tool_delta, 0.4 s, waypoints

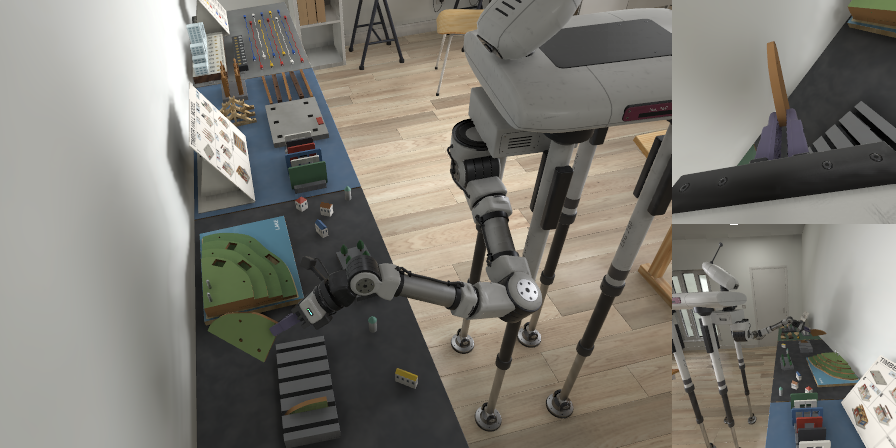R -196 885 641, -85 51 -17, 18 57 80, 9. Base. Camera 1084, -5 68 73, 100 8 0

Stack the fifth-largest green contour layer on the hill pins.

R558563550514530542492 B500500500
